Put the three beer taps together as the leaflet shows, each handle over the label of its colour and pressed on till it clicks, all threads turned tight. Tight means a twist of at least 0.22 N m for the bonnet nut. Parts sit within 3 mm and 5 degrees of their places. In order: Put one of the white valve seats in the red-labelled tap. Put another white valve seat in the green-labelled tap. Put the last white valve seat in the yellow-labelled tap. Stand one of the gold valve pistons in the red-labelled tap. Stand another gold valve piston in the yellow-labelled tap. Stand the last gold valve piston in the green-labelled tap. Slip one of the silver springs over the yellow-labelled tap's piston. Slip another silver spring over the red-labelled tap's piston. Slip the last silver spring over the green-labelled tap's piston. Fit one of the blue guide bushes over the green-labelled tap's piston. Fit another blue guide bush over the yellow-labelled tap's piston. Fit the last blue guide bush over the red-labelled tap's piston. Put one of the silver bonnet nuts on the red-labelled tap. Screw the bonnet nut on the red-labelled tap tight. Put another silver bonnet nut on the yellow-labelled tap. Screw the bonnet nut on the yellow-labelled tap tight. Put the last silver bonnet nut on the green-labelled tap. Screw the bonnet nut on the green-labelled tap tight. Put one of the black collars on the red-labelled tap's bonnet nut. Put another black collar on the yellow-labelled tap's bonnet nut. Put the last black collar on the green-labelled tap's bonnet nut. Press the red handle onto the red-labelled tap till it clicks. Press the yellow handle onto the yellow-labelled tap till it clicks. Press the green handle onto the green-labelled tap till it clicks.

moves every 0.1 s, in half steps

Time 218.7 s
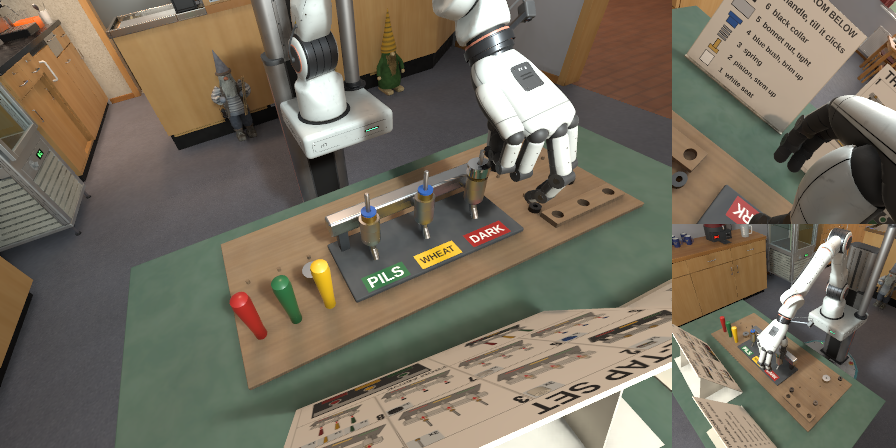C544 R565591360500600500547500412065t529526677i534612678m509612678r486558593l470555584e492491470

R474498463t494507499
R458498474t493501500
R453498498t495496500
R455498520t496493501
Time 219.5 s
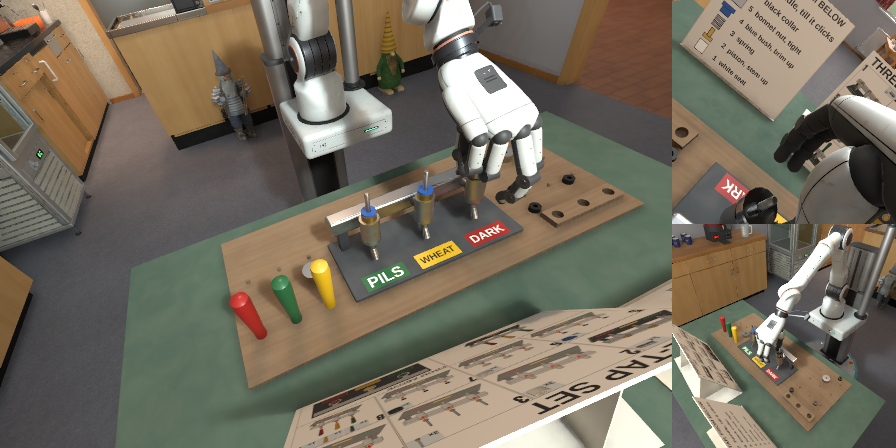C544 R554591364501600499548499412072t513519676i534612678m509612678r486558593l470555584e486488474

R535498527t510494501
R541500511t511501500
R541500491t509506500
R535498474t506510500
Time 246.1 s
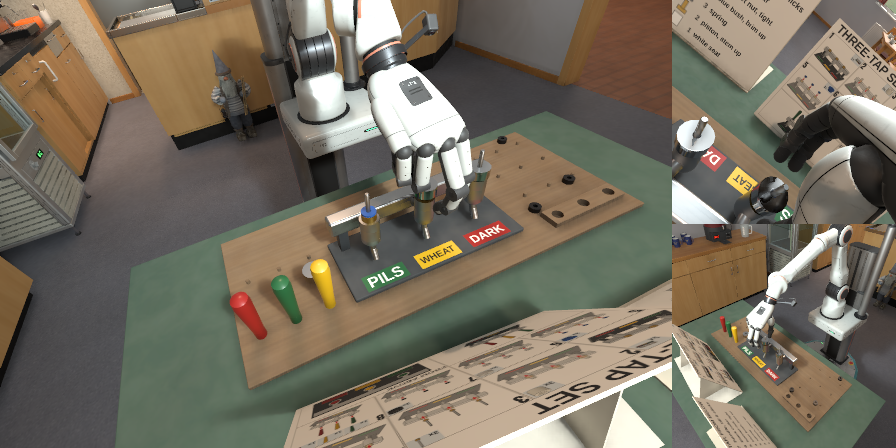C544 R528589358501600500548499412070t522521676i534612678m509612678r486557593l470555584e480487477

R511508467
R522502507
R533496519t502507500
R541498510t504509500
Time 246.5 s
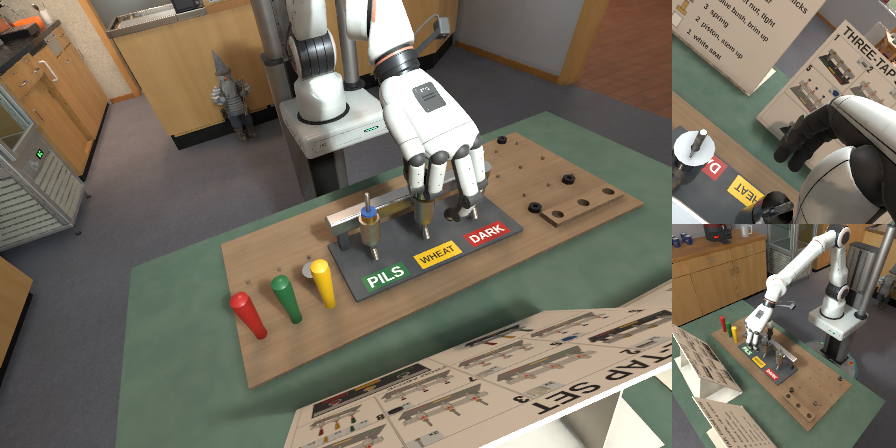C544 R533591356501600500548500412079t518512676i534612678m509612678r486557594l470556584e481488473

R541498491t505512500
R535496474t504514500
R518496459t500516500
R498496453t496513499
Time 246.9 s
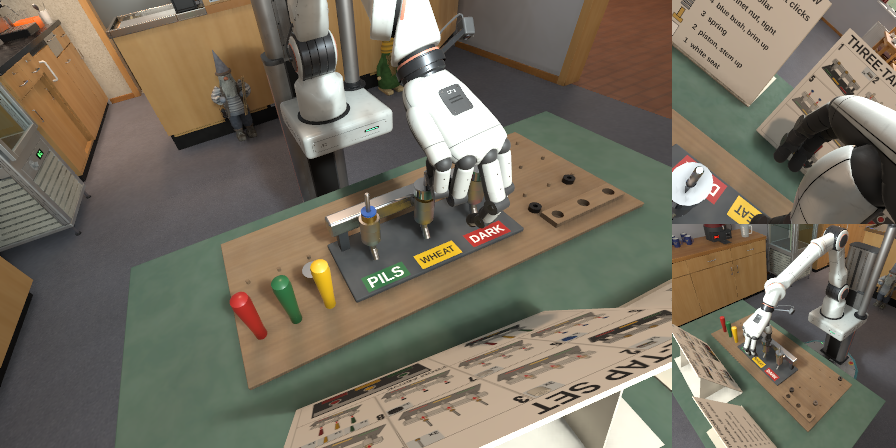C544 R539591350501600501547500412066t528525677i534612678m509612678r486557594l470556584e484490468

R475498460t494507499
R458498474t493502500
R450498496t493496500
R453500518t494492501
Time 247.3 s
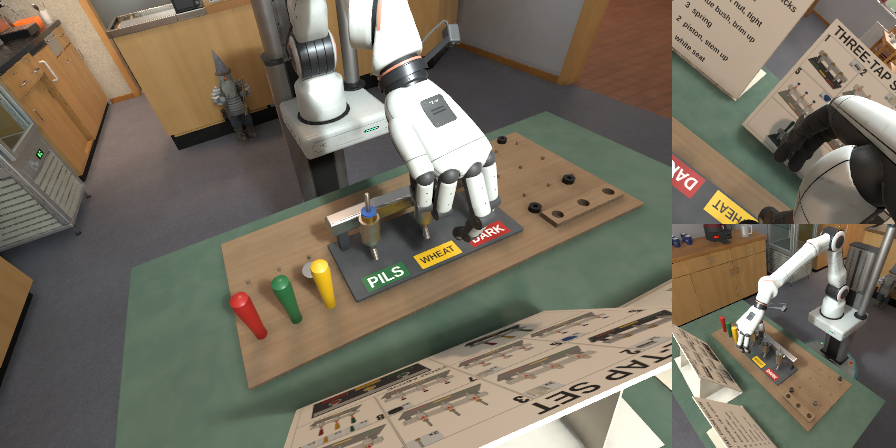C544 R531590346501600500548500412058t520533676i534612678m509612678r486557594l470556584e483491465

R467500536t496489501
R485500546t499487501
R506500546t503488501
R523500540t507490501
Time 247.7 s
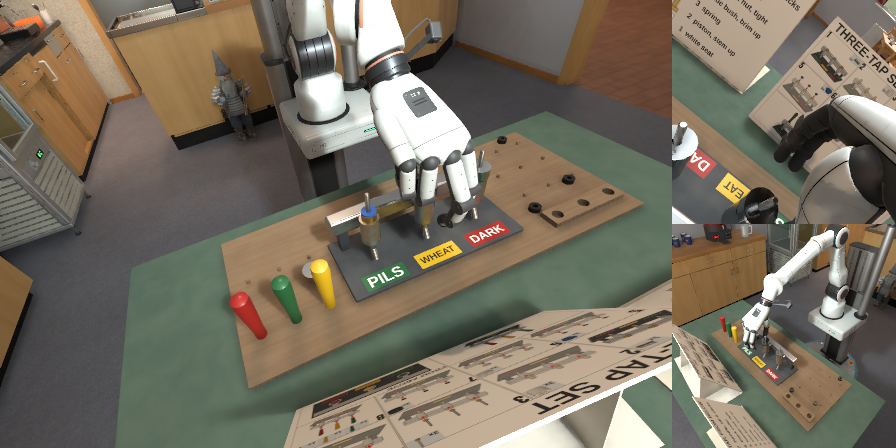C544 R528591353501600499548499412070t513521676i534612678m509612678r486557594l470556584e481488472

R534500525t509495501
R541498511t510501500
R541498491t509506500
R536498476t506510500
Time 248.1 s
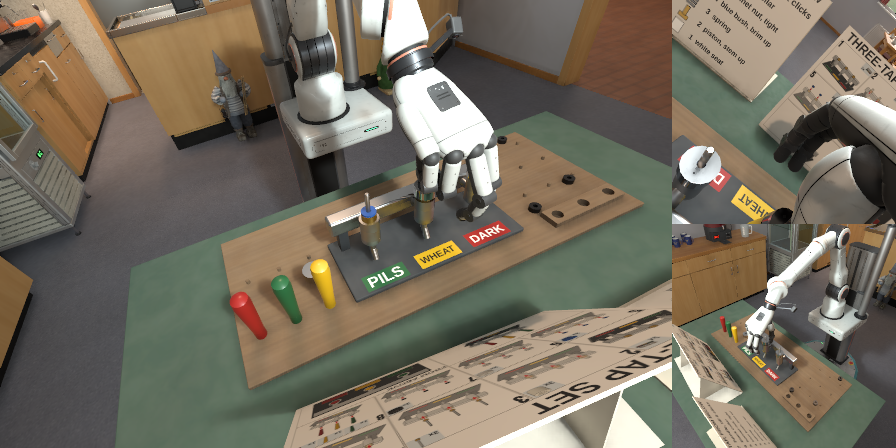C544 R536591355501600500548500412081t524510677i534612678m509612678r486557594l470556584e483488472

R518498461t502512500
R499496455t498512500
R475496460t494510499
R458498474t491505499
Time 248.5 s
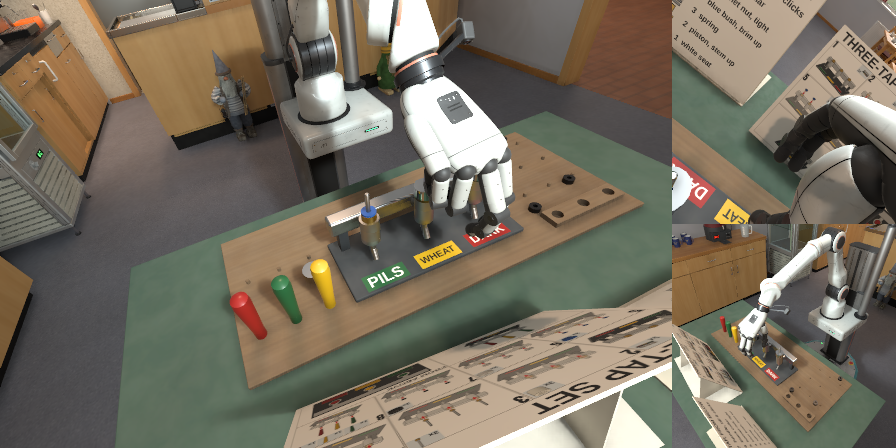C544 R538591347501600501547500412065t530526676i534612678m509612678r486557594l470556584e485491465

R448498497t490500500
R451500519t491494501
R467502538t494489501
R487502546t498487501
